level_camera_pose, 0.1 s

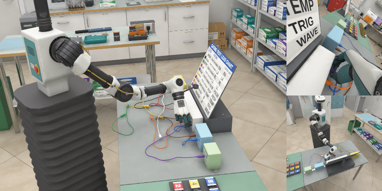R 176 931 1521, 11 99 0, 8 -1 -100, 5, tips 14 36 124, 25 58 126, 9 55 125, -10 42 56, -22 41 51. Base. Camera 969, -3 44 90, 100 6 0
R544733630511599500508499400005t500500500i500500500m500500500r500500500l500500500 B500500500

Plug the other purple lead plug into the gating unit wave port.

R545732631511599501509500400000t505529487i496484494m497485492l501499501
